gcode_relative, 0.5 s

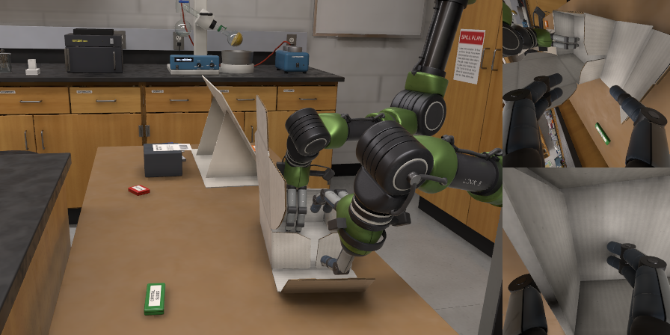R 469 -97 21, 5 -3 -100, 4 100 -2, 60, tips 0 -39 145, 12 38 147, -12 38 146. L 475 209 122, 17 -85 -51, -2 51 -86, 70, tips 0 44 146, 12 -43 147, -12 -43 147. Base. Camera 692 947 464, -12 -95 -29, -99 11 3

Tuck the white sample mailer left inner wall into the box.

T1 G91 G1 X0.0 Y0.0 Z0.0 A0.0 B0.0 C0.0 S66.9
T2 G91 G1 X0.1 Y33.3 Z-38.2 A0.1 B0.9 C0.8 S70.5
